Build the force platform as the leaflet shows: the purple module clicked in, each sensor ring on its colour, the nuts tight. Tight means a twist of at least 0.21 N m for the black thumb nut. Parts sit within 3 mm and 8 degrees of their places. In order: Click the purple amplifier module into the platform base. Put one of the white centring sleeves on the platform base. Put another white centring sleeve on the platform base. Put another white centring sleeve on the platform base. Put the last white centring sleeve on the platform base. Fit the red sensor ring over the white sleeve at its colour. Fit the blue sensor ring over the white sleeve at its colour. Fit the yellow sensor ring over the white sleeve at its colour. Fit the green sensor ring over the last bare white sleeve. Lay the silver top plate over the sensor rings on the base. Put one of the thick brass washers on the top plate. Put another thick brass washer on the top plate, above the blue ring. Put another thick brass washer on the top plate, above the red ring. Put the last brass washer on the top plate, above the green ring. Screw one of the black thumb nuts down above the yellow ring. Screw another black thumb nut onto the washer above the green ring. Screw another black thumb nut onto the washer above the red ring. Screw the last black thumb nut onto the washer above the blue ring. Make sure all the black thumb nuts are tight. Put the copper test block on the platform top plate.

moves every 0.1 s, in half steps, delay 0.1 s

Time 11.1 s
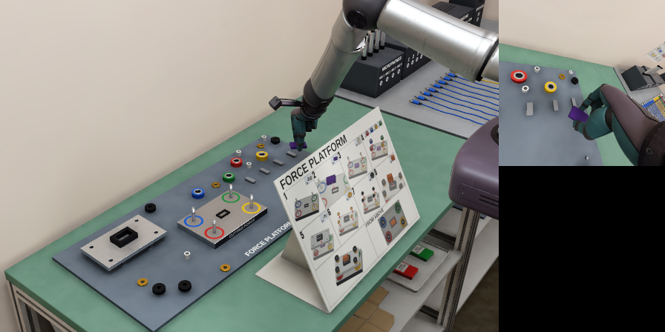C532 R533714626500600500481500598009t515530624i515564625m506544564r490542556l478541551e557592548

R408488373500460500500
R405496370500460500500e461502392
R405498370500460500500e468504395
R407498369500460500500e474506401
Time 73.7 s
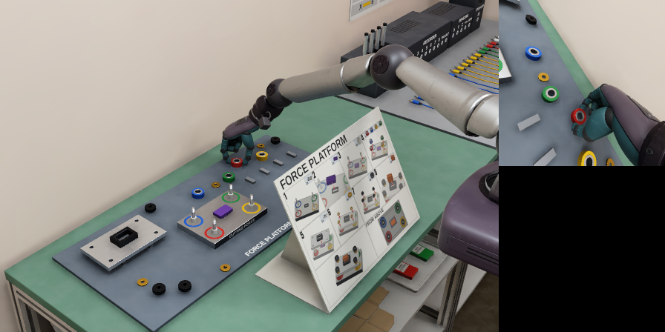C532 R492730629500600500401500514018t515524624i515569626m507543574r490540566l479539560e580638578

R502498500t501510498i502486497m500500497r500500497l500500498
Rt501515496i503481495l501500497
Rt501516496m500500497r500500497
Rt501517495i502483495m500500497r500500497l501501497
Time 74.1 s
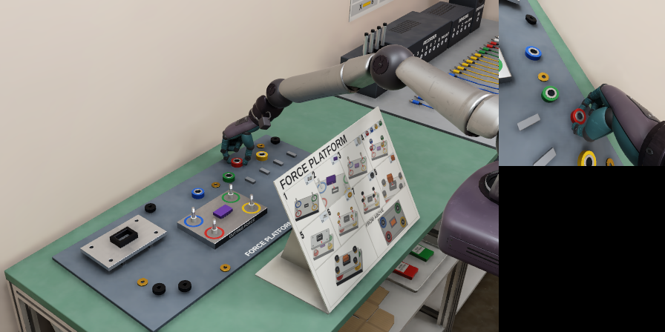C532 R492730629500600500401500514015t515525624i516567625m507544572r490540564l479539558e580638578

Rm500500497r500500497
R502486500m500500497r500500497l500500498
R502464498t502517496m500500497r500500497l500500498
R501432492502498500500
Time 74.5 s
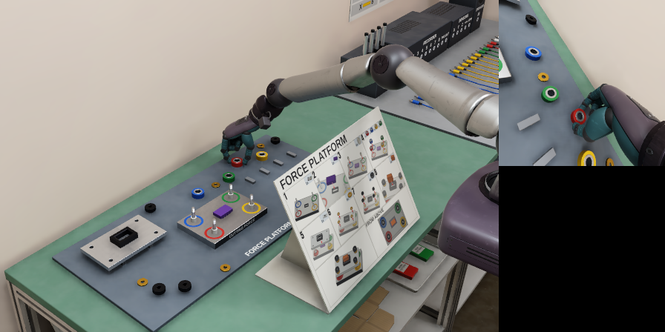C532 R492730629500600500401500514015t515525624i515567625m507544568r490540561l479540555e580638578

R501400480m500500497r500501498l500501498
R497392450500494500500
R492410410500492500500
R487442375500492500500m500501498r499501499l500501499
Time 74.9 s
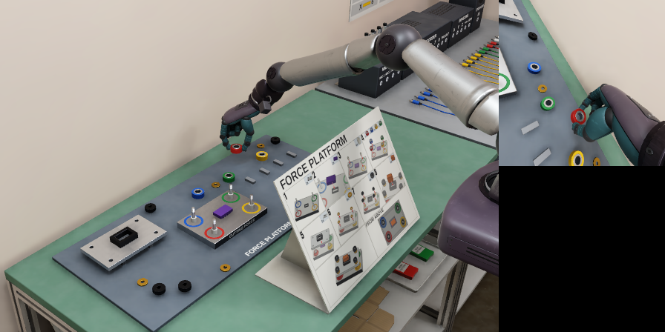C532 R491716625500600501401500513015t515525624i515566625m507544565r491540558l479540552e581626577

R484470353500492500500
R483486343500490498500
R482494339498490498500r500501499l500501499
R482498339500490500500
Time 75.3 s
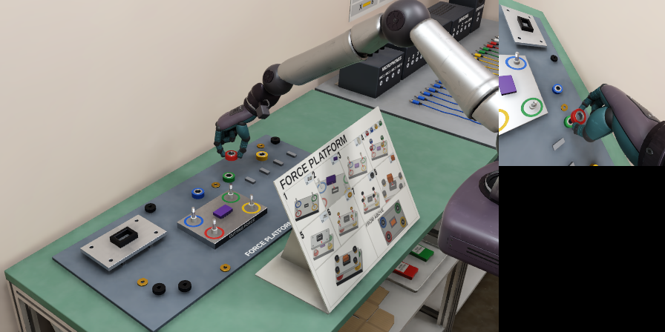C532 R489711606500600501400500509016t515525624i515566625m507545563r490541557l478541552e582610571

R482500337500490500500
R484498337500490500500r500501499
R484498339498492500500
R485498343498492500500
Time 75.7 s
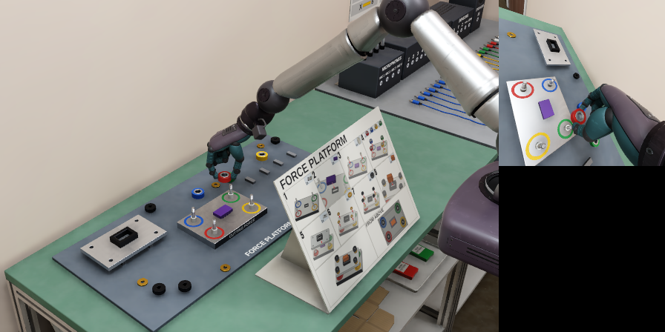C532 R485711577500600501400500502016t515525624i515566625m507545563r490542556l478542551e578602562

R483500347500492500500
R485504363500492500500
R489510388
R494512424500494500500
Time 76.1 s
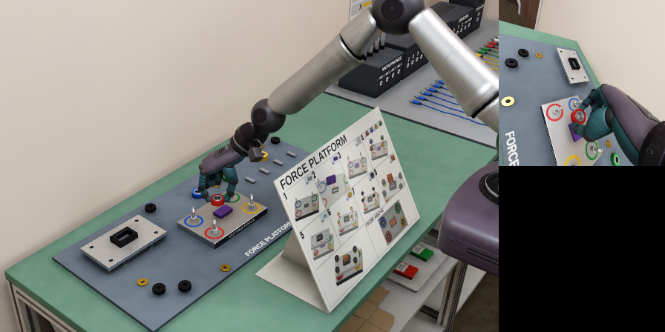C532 R482711554500600501400500498016t515525624i515566625m507545563r490543556l478542551e572596551

R498508458
R502504482
hold
hold
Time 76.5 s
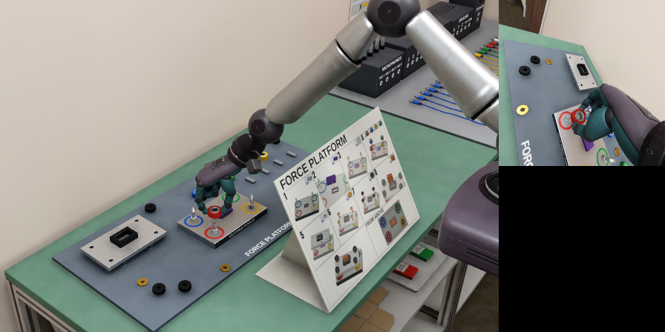C532 R482713546500600501400500496016t515525624i515566625m507545563r490543556l478542551e569596546

hold
hold
R502500500t503517495
R500504500
R500508500
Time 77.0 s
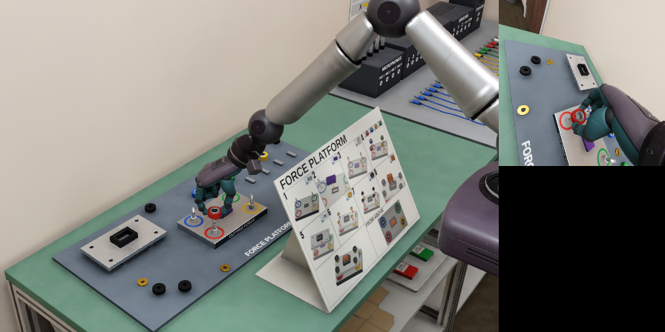C532 R481713546500600501400500496016t516525624i515567625m507545563r490543556l478542551e569596546

R500512500
R502512500
R502512500
R502512500
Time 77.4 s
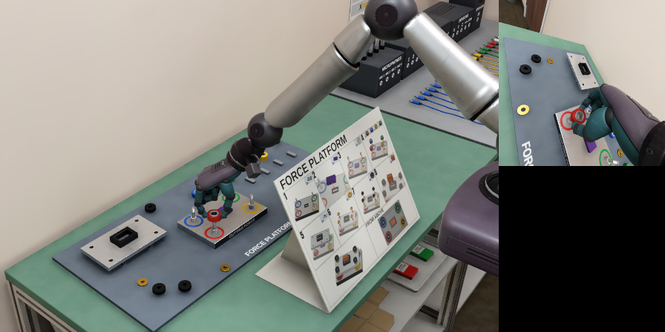C532 R481715546500600501400500496016t516525624i515567625m507545563r490543556l478542551e568597547

R502512500
R504512499
R504512499
R504512501
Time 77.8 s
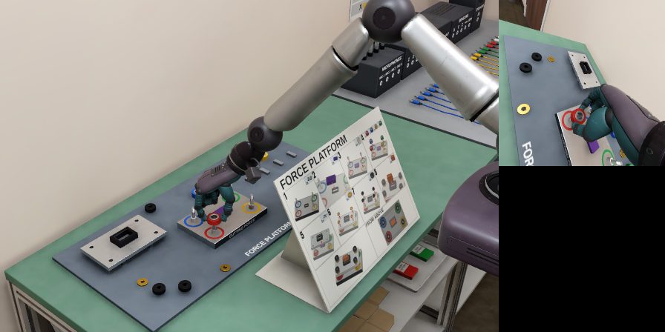C532 R481717546500600501400500496016t516525624i515567625m507545563r490543556l478542551e567599547

R502512502
R502512502
R502514500
R502514500
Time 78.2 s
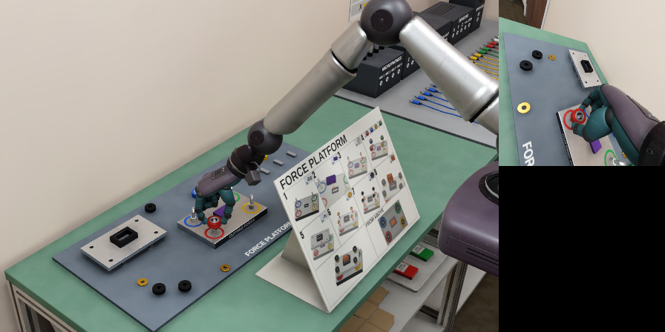C532 R481719546500600501400500496016t516525624i515567625m507545563r490543556l478542551e567601548

R502512500
R502512502
R504512501
R504514501t500517495
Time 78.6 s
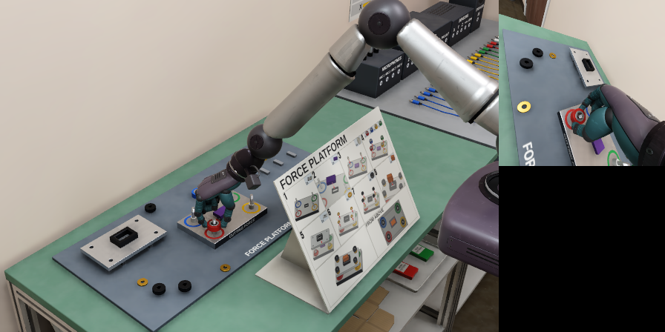C532 R481722546500600501400500496016t516525624i515567625m507545563r490543556l478542551e566602549

R504514499
R502512500
R502512500
R502510500
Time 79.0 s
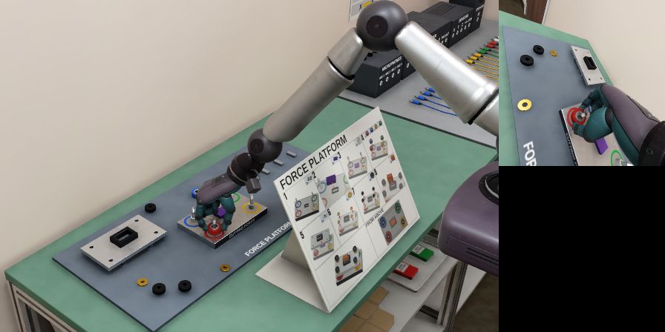C532 R481725546500600501400500496016t515525624i515567625m507545563r490543556l478542551e565604550

hold
hold
hold
hold
hold
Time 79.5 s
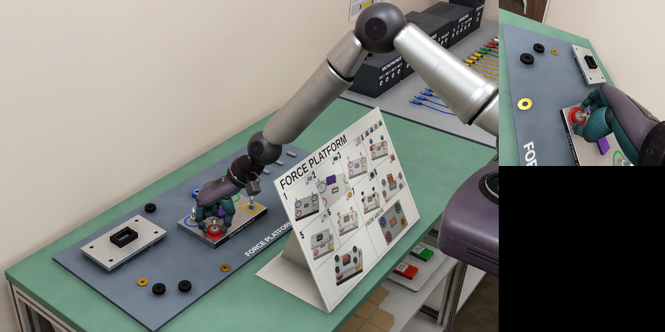C532 R481726546500600501400500496016t515525624i515567625m507545563r490543556l478542551e565606550

hold
R504498501t503517496
hold
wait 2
Rt501513497i502488497
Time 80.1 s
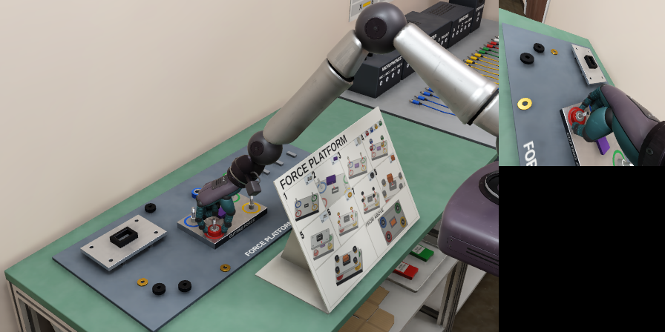C532 R481726546500600501400500496016t516525624i515567625m507545563r490543556l478542551e565606550

Rt500504499i500496499
Rt500499500i500501500
Rt500497500i500503500
Rt500495500i500504500
Rt500492500i500509500m500499505r500500503l500498504
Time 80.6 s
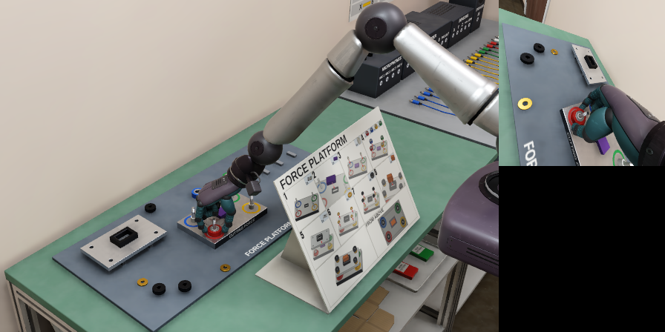C532 R481726546500600501400500496019t515523624i515569625m507545563r490543556l478542551e565606550

Rt500494500i500507500m500498507r500499504l500499503
Rt500497500m500498507r500498507l501498506
Rm500500506r500499504l500500503
Rr500500504l500500503
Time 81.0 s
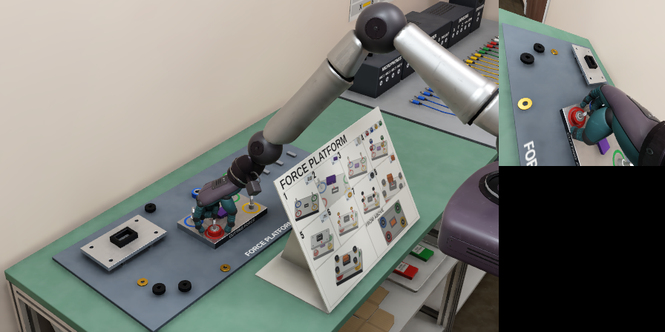C532 R481726546500600501400500496028t515517624i515577625m507543569r490541560l478540555e565606550

R502494500m499501503r500500502l500500502
R502474500r500500502
R501450504r500500502
R496422527500504500500m500500501r500500502l501500501
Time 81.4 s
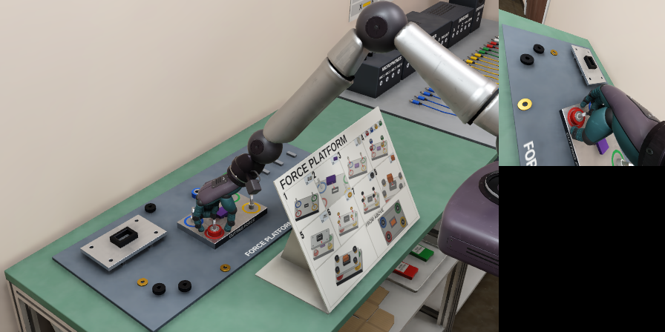C532 R481724546500600500400500496029t515517624i515577625m506543574r490541564l478540558e565605550

R487410554500508500500r500499501
R477426594500512500500r500499501l500499501e514478498
R467454626500514500500l500499501e502512516
R462478647500514500500e492542529
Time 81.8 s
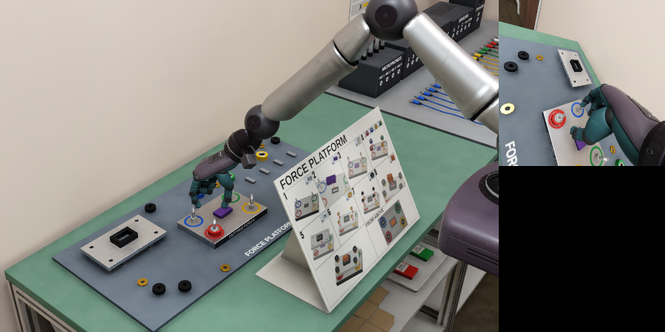C532 R479712555500600501400500501029t515517624i515577625m506543574r490540566l479539559e568598548

R459492655500514500500
R460506653500516500500
R465520640500516500500
R474540606500514502500
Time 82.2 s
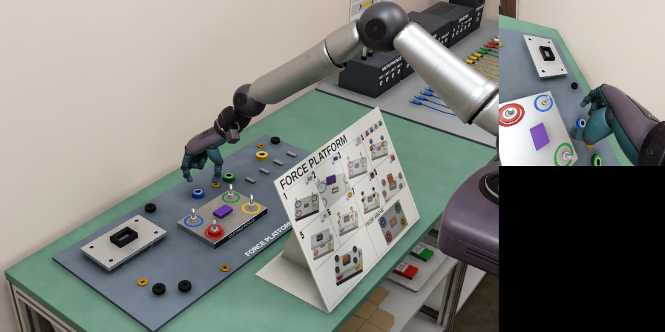C532 R472711579501600500400501509029t515517624i515577625m506543574r490540566l479539560e567606553

R483550569500510502500
R493542535
hold
hold
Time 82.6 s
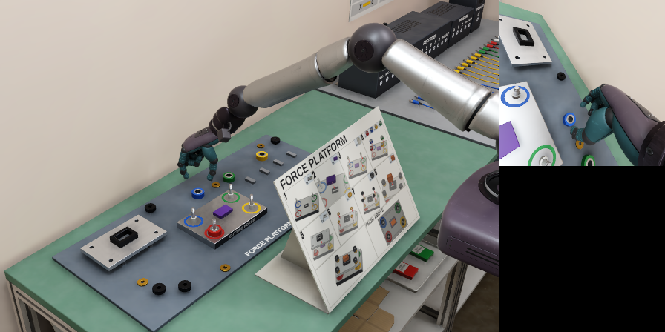C532 R468718590500600500401500514029t515517624i515577625m506543574r490540566l479539560e564618557

hold
hold
R502516500
R502532500
R502548500
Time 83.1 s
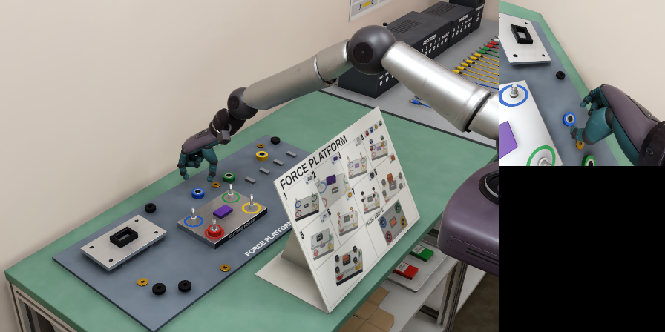C532 R468720591500600500401500514029t515517624i515577625m506543574r490540566l479539560e563620557

R502554500
R504546499
R504536499
hold
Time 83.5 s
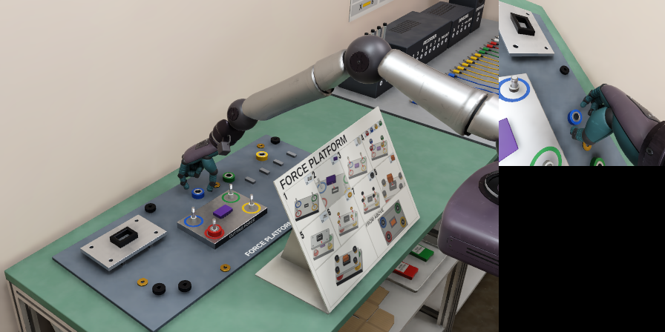C532 R468728591500600500401500514029t515517624i515577625m506543574r490540566l479539560e562626558

R502510500
R502502500
hold
hold
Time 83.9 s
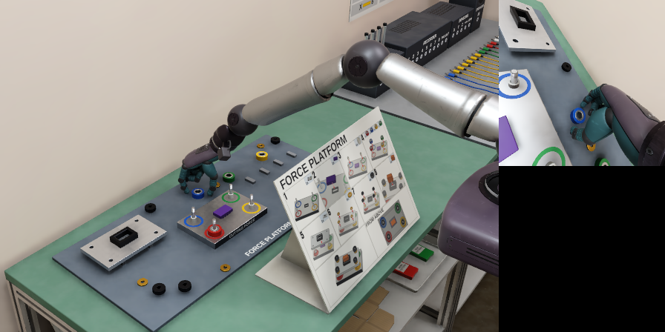C532 R468730591500600500401500514029t515517624i515577625m506543574r490540566l479539560e562628559

Rt500505500i500495500
hold
Ri500495500
Rt500503500i500495500
Rt500503500i500495500
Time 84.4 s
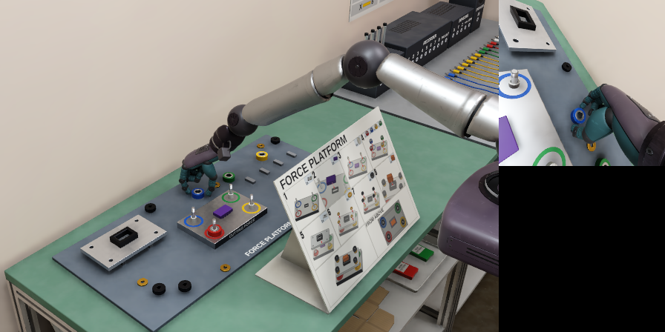C532 R468730591500600500401500514022t515521624i515573625m506543574r490540566l479539560e562628559

Rt500503500i500495500
Rt500503500i500499500
Rt500504500
Rt499503500i500495499
Rt500508498i501488497m500500497r500500498l500501498
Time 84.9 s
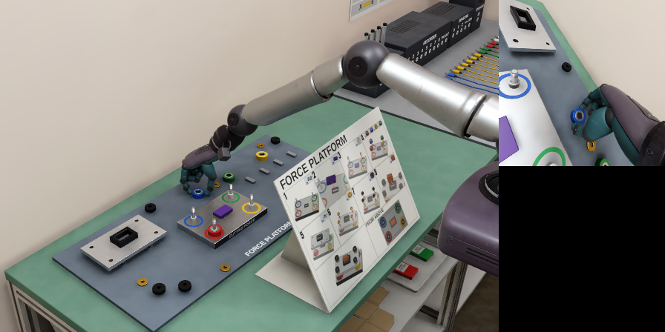C532 R468730591500600500401500514018t516524624i515570626m506543574r490540566l479539560e562628559

Rt501514496i502482495r500500497l501500497
Rt501516496i502482495m500500497l501500497
Rt501517496m500500497r500500497l501501497
Rt502517496m500500497r500500497l501500497
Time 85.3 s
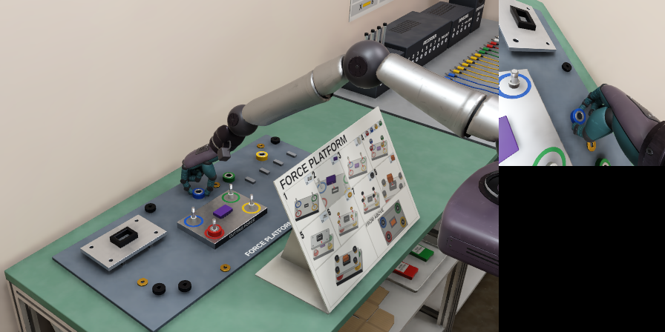C532 R468730591500600500401500514016t515525624i515567625m506543571r490540564l479539557e562628559

R502494500m500500497r500500497l500500498
R502474500m500500497r500500497l500500498
R502448498500502500500
R502412486500506500500m500500497r500501497l500501498
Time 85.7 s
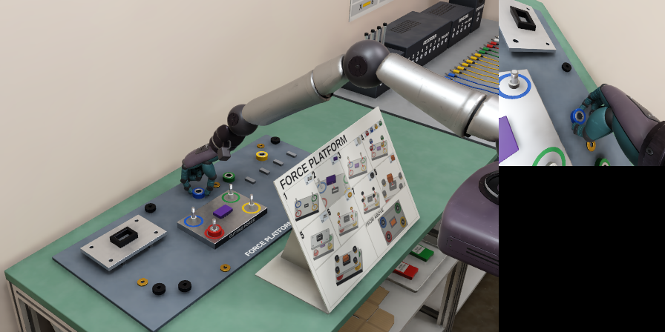C532 R468730591500600500401500514015t515525624i515566625m506543568r490540560l479540554e562627559

R504392467500510500500
R504400427500514500500m500500497l500501498
R503426389500516500500m500501498r499501499
R503460362500518500500
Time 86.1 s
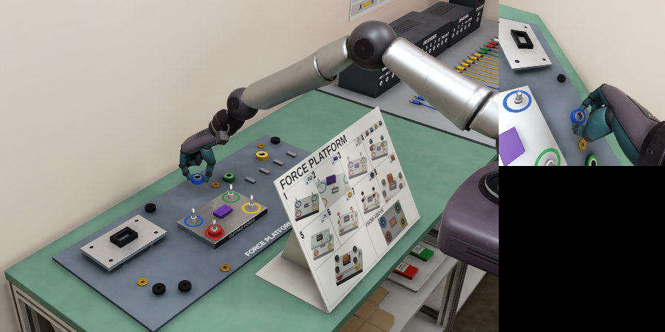C532 R468715586500600500402500518015t515525624i515566625m506543565r491541558l479541552e563614553

R503482358500518500500
R505500376500516500500m500501499r500501499l500501499
R505508404500514500500
R504508441
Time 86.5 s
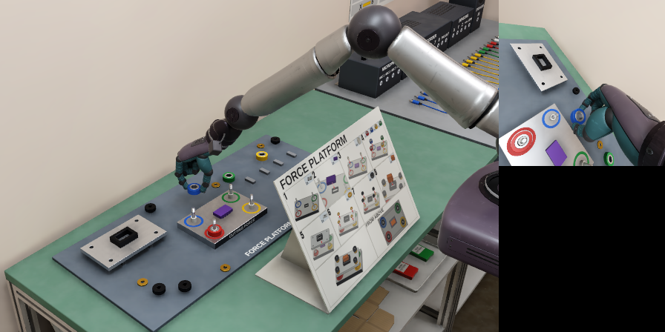C532 R468711565500600500404500528016t515525624i515566625m506545563r490541557l478541551e559602535

hold
R503500490
hold
hold
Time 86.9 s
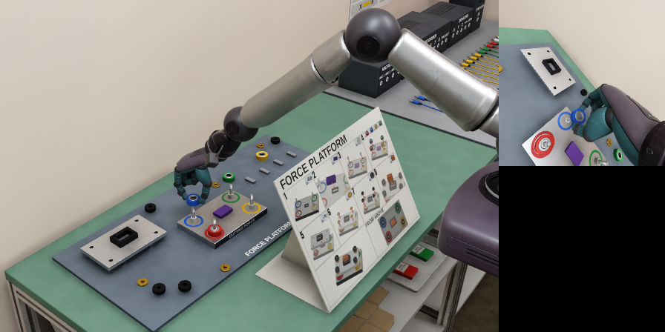C532 R468712558500600500405500531016t515525624i515566625m506545562r490542556l478542551e557601528

hold
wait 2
R502502500
R500508500
R500512500
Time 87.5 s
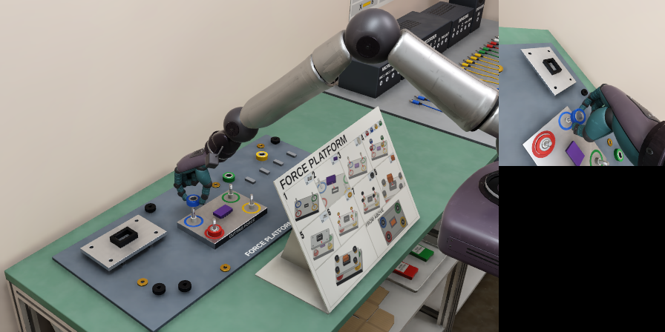C532 R468713557500600500405500531016t515525624i515566625m506545562r490542556l478542551e557601528

R500512500
R502512500
R502512500
R504512499
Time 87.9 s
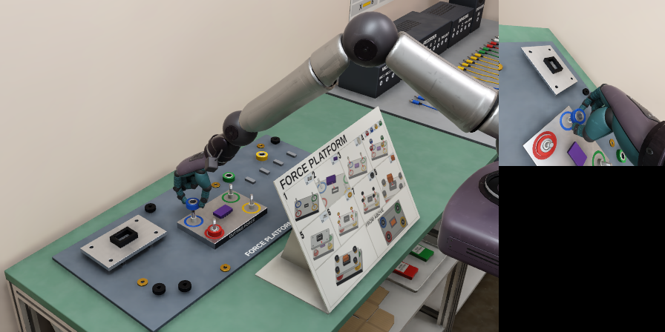C532 R468715557500600500405500531016t515525624i515566625m506545562r490542556l478542551e556603528

R502512500
R502512502
R502512502
R502512502
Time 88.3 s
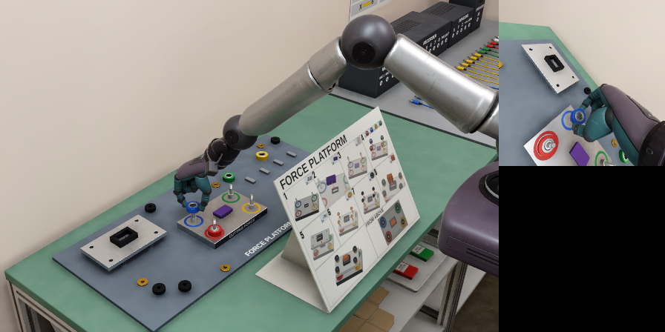C532 R468717557500600500405500531016t515525624i515566625m506545562r490542556l478542551e555604529

R504512499
R504514499
R504514499
R502512500
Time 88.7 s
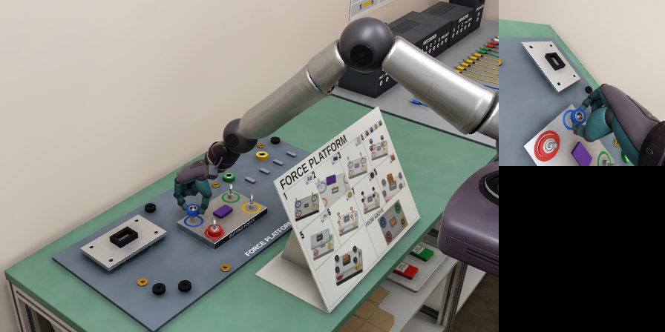C532 R468720557500600500405500531016t515525624i515566625m506545562r490542556l478542551e555606529

R502512500
R502512500
R502512500
R502512500
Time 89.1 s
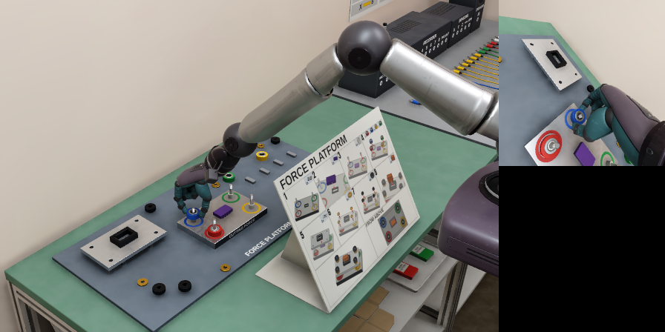C532 R468722557500600500405500531016t515525624i515566625m506545562r490542556l478542551e554607529

R504512499
R504512499
R504512501
R502510502
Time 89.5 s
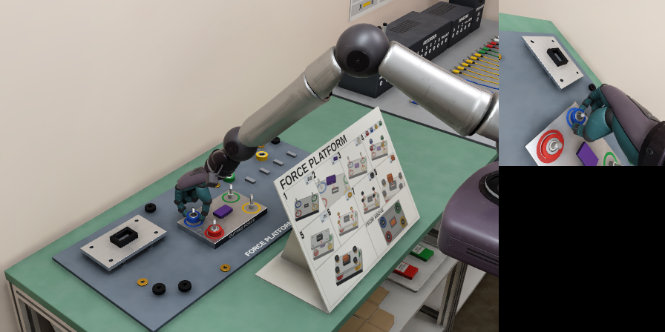C532 R468724557500600500405500531016t515525624i515566625m506545562r490542556l478542551e554609530

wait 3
R504498499
hold
hold
R502498500t500509498i501492498
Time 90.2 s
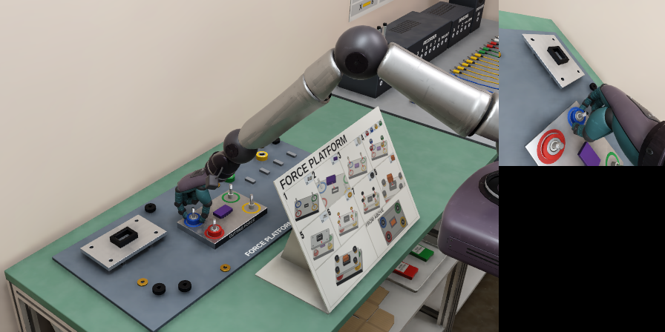C532 R468726557500600500405500531016t515525624i515566625m506545562r490542556l478542551e553610530

Rt500501500i500499500
Rt500498500i500502500
Rt500496500i500504500
Rt500492500i500508500m500499503r500499502l500499501
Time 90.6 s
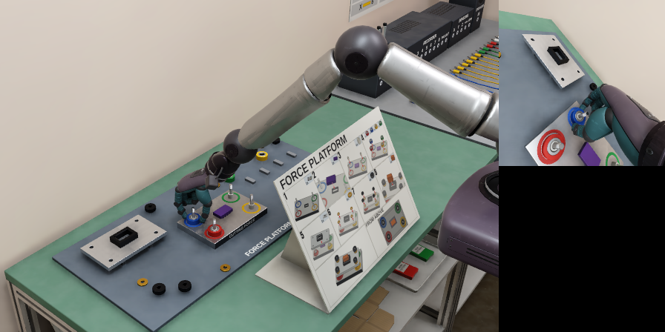C532 R468726557500600500405500531019t515523624i515569625m506545562r490542556l478542551e553610530

Ri500508500m500499506r500497503l501497503
Rt500496500r500499506l500499504
Rm500500506l500499503
Rm500500506r500500503l500499506
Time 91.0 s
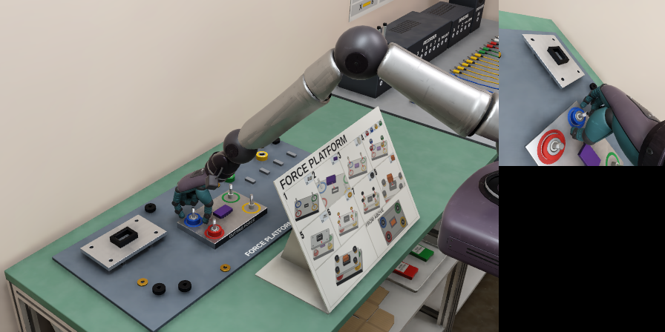C532 R468726557500600500405500531029t515516624i515577625m506544568r490540561l478540554e553610530

Rr500500502
R504484501t500501500m500500503r500500502
R504460501r500500502
R510432517500508500500r500500502l501500501
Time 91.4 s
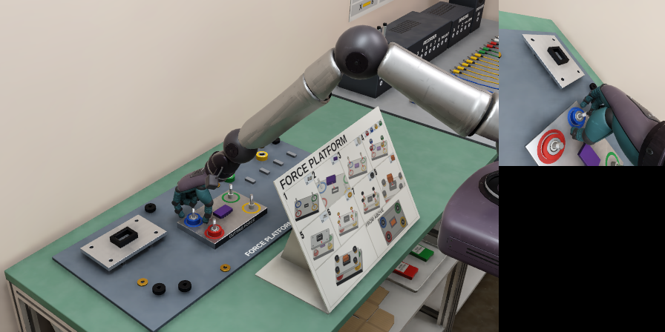C532 R468726557500600500405500531029t515516624i515577625m506544573r490540563l478539559e553610530

R524410541500520500500r500500502
R543416575500536500500
R559442609500548500500
R573470635500556500500
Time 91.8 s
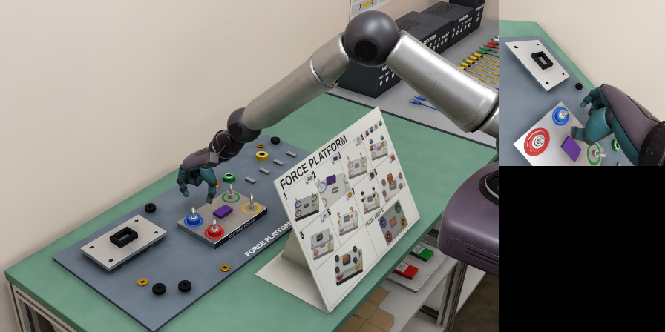C532 R471714562500600500408500539029t515517624i515577625m506544574r490540566l479539560e556602527

R577488649500560500500
R581494652500562500500
R581496652500562500500
R581498652500562500500
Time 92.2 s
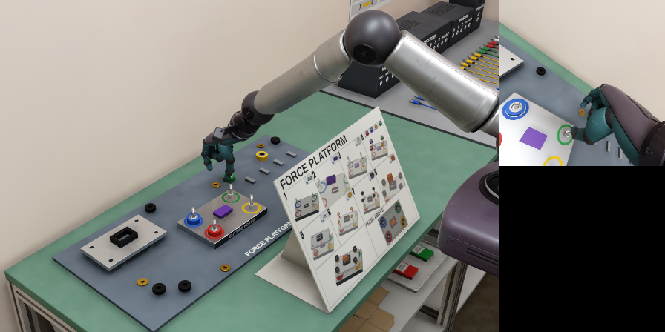C532 R484711587500600500428500569029t515517624i515577625m506544574r490540566l479539560e556601525

R582498654500562500500e473558508
R582498654500562500500e472568516
R581498652502562500500e474576528
R579502649502562500500e479582539
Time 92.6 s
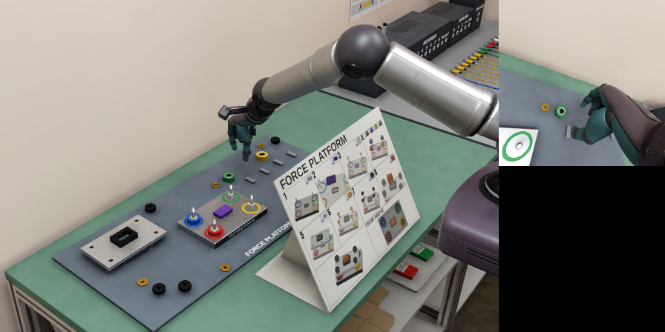C532 R496711612500600499455501589029t515517624i515577625m506544574r490540566l479539560e553609527

R578514645502560500500e485592553
R567530622502554500500
R550548588502546500500
R529550551500532500500
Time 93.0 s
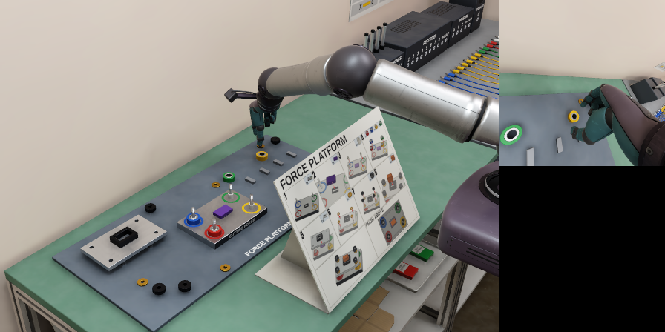C532 R507714634500600500485500599029t515517624i515577625m506544574r490540566l479539560e550622534

R515536522500520500500
hold
hold
hold
